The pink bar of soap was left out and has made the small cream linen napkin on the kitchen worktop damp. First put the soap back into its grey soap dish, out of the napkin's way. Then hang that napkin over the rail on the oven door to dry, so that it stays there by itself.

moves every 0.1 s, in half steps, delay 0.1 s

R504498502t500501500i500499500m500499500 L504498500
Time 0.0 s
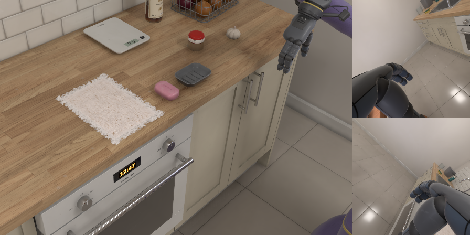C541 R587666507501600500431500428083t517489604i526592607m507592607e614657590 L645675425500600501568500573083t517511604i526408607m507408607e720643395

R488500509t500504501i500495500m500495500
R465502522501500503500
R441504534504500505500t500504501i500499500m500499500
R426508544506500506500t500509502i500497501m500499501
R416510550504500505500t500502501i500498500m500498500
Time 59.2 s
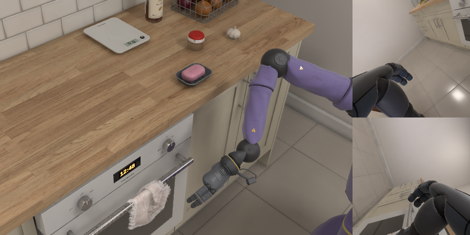C541 R529763467438579501452463420060t517502606i526578607m507578607e588694544 L645718425501600501568499573083t517511604i526408607m507408607e702697383

hold
hold
hold
hold
hold
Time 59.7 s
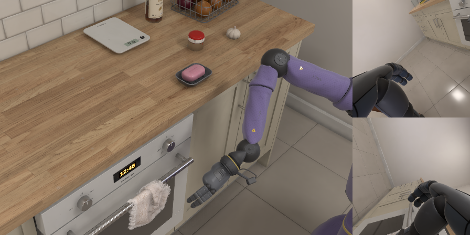C541 R529763467438579501452463420060t517502606i526578607m507578607e588694544 L645718425501600501568499573083t517511604i526408607m507408607e702697383

done
